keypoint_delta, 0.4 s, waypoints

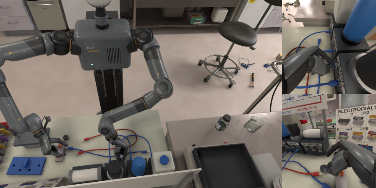R -362 983 378, 68 74 4, 6 0 -100, 19, tips 26 20 124, 26 72 125, 6 40 65, -13 38 59. L -63 1022 351, -16 77 -62, -85 -43 -32, 0, tips 24 -45 122, 25 -67 127, 6 -40 65, -13 -38 59. Base. Camera 1937, 5 78 62, 100 -6 0

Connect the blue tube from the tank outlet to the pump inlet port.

R500501499500500496499500505t500500500i500500500m500500500r500500500 L501503497500499500500499500t502490496i499513497m500500500r500500501 B500500500
